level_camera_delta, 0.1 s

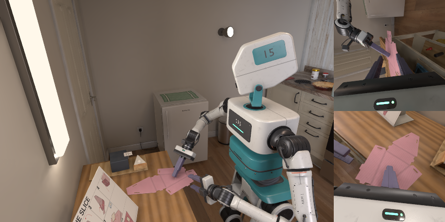R -3 828 1009, -48 71 -52, -74 -1 67, 0. L 90 796 909, -48 34 81, 17 94 -29, 50. Base. Camera 846, -2 38 92, 100 6 0

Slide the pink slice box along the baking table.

R504509502502500497501 L509526518508493505494
